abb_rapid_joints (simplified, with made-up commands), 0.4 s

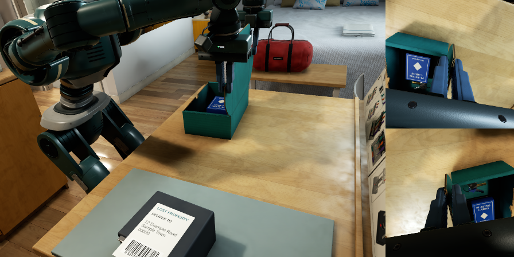R joints 110 22 -103 60 -68 93 -53, 576 -154 177, -2 6 -100, -100 1 2, 9. L joints 109 21 -102 59 -70 94 -53, 577 146 178, -2 -5 -100, 100 -1 -2, 7. Torso joints 346. Base. Camera 761 -775 450, -36 78 -51, 93 37 -8
T_ROB_R: MoveAbsJ [109.6,22.3,-103.2,60.2,-68.3,93.2,-52.9], v10, fine, tool0;
T_ROB_R: g_MoveTo 8.6;
T_ROB_L: MoveAbsJ [109.0,20.9,-102.0,59.4,-69.6,94.0,-53.1], v10, fine, tool0;
T_ROB_L: g_MoveTo 7.2;
Set_torso [346.3];
Set_base [0.0,0.0,0.0];

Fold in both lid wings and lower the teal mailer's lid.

T_ROB_R: MoveAbsJ [112.0,25.1,-104.9,68.0,-67.7,90.5,-28.2], v80, fine, tool0;
T_ROB_R: g_MoveTo 9.3;
T_ROB_L: MoveAbsJ [112.4,23.6,-105.6,66.9,-66.9,90.6,-29.4], v80, fine, tool0;
T_ROB_L: g_MoveTo 8.6;
Set_torso [345.2];
Set_base [0.0,-0.1,0.0];
